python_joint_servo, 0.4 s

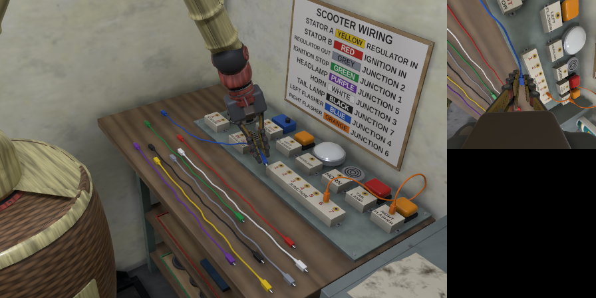R joints 94 34 32 85 -39 19 -25, -75 -642 121, -22 -21 -95, -52 -80 30, 11. Torso joints 386. Base. Camera -707 133 806, 58 -59 -56, -71 -71 0
arm.servo_j([1.646, 0.599, 0.565, 1.482, -0.679, 0.329, -0.428])
arm.gripper.move(0.011)
torso.move(0.386)
base.move(0.000, 0.000, 0.000)

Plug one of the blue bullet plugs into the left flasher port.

arm.servo_j([1.681, 0.495, 0.644, 1.489, -0.650, 0.143, -0.246])
arm.gripper.move(0.000)
